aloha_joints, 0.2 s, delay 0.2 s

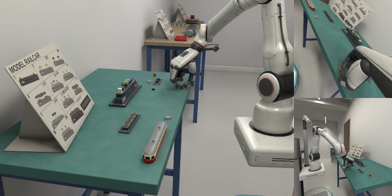R joints 59 9 117 25 69 -128, 405 -308 3, -1 0 -100, 90 43 -1, 0, tips 25 52 155, 27 78 157, 9 62 103, -14 57 91, -30 56 83. Torso joints 397. Base. Camera 486 1193 485, 6 -94 -34, -100 -6 0
[1.021, 0.152, 2.035, 0.432, 1.211, -2.232, 0.00, 0.025, 0.052, 0.155, 0.027, 0.078, 0.157, 0.009, 0.062, 0.103, -0.014, 0.057, 0.091, -0.030, 0.056, 0.083, 0.397, 0.000, 0.000, 0.000]

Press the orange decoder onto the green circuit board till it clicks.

[0.981, 0.084, 2.020, 0.417, 1.204, -2.089, 0.00, 0.025, 0.058, 0.153, 0.028, 0.072, 0.154, 0.009, 0.062, 0.097, -0.014, 0.057, 0.085, -0.030, 0.057, 0.078, 0.397, 0.000, 0.000, 0.000]
